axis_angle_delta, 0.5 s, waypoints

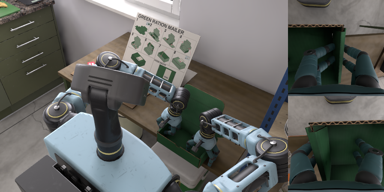R 468 -84 874, 0 2 -100, 3 100 2, 92, tips 19 -54 131, 19 55 131, -19 55 131, -19 -52 132. L 471 101 895, 1 23 -97, 1 97 23, 4, tips 19 12 127, 19 -8 127, -19 -8 126, -19 12 127. Base. Camera -209 -311 1815, 58 46 -68, 63 -77 1

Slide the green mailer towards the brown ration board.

right position: 0.0 0.0 0.4; rotation: -0.78 -0.59 0.22 1.2; gripper: 9.1; thumb: 0.0 0.0 0.0; index: 0.0 -0.1 0.1; middle: 0.0 -0.1 0.1; ring: 0.0 -0.1 0.0
left position: 0.1 -0.2 0.3; rotation: 1.00 0.04 0.02 7.2; gripper: 0.0; thumb: 0.0 -1.4 -0.5; index: 0.0 1.8 -0.9; middle: 0.0 1.8 -0.9; ring: 0.0 -2.4 -1.1
base: 0.0 0.0 0.0
